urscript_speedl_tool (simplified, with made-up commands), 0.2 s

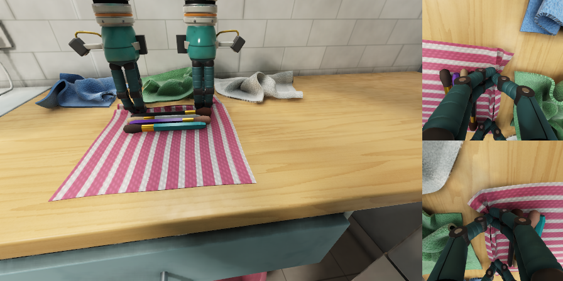R -19 161 386, 0 100 -2, 12 -2 -99, 0, tips 0 -8 146, 12 3 148, -12 3 147. L -161 161 366, 0 100 -1, -14 1 99, 0, tips 0 6 146, 12 -3 148, -12 -3 148. Base. Head -11 35. Camera 1059, 0 57 82, 100 0 0

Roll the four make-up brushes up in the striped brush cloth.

right: speedl(in_tool([0.000, 0.000, 0.000, 0.00, 0.00, 0.00]), a=5)
right: rq_move(255)
right: set_thumb([0.000, 0.007, -0.009])
right: set_index([0.000, -0.016, -0.007])
right: set_middle([0.000, -0.005, -0.008])
left: speedl(in_tool([0.000, 0.000, 0.000, 0.00, 0.00, 0.00]), a=5)
left: rq_move(255)
left: set_thumb([0.000, -0.021, -0.014])
left: set_index([0.000, 0.024, -0.014])
left: set_middle([0.000, 0.031, -0.013])
set_base([0.000, 0.000, 0.00])
set_head([0.00, 0.00])
